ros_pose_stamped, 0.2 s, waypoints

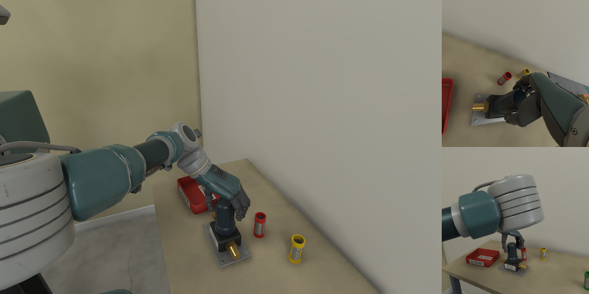R 569 -155 119, 0 0 -100, 94 -34 0, 56, tips 15 11 124, 21 82 126, 4 82 126, -12 82 122, -28 84 109. Base. Camera 455 -589 535, 21 86 -46, 97 -24 -1
pose: {position: {x: 0.5690, y: -0.1554, z: 0.1194}, orientation: {x: -0.819, y: -0.574, z: 0.000, w: 0.002}}
gripper: {position: 0.0563}
thumb: {thumb_x: 0.0151, thumb_y: 0.0111, thumb_z: 0.1244}
index: {index_x: 0.0212, index_y: 0.0824, index_z: 0.1257}
middle: {middle_x: 0.0040, middle_y: 0.0824, middle_z: 0.1258}
ring: {ring_x: -0.0122, ring_y: 0.0820, ring_z: 0.1216}
little: {little_x: -0.0279, little_y: 0.0843, little_z: 0.1095}
base: {forward: 0.0000, left: 0.0000, turn_left: 0.000}

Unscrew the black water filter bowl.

pose: {position: {x: 0.5703, y: -0.1552, z: 0.1197}, orientation: {x: -0.937, y: -0.350, z: 0.003, w: -0.001}}
gripper: {position: 0.0553}
thumb: {thumb_x: 0.0152, thumb_y: 0.0113, thumb_z: 0.1244}
index: {index_x: 0.0214, index_y: 0.0828, index_z: 0.1256}
middle: {middle_x: 0.0040, middle_y: 0.0826, middle_z: 0.1258}
ring: {ring_x: -0.0122, ring_y: 0.0822, ring_z: 0.1217}
little: {little_x: -0.0279, little_y: 0.0837, little_z: 0.1094}
